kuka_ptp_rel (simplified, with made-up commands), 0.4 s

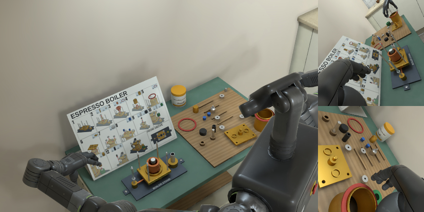R joints 60 123 -97 118 99 -14 -22, 226 -547 110, 2 -10 -99, 99 11 1, 96, tips 15 -12 123, 21 104 125, 4 106 125, -12 97 121, -18 34 63. L joints 77 21 -43 30 101 -99 -88, 595 193 209, -4 -28 -96, 10 95 -28, 96, tips 15 12 123, 21 -106 124, 4 -106 125, -13 -107 122, -28 -104 102. Torso joints 291. Base. Camera -147 727 1281, 45 -60 -66, -83 -56 -6

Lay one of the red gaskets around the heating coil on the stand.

R: PTP_REL {A1 -1.56, A2 -2.08, A3 -1.72, A4 -1.05, A5 -2.52, A6 3.32, A7 2.13}
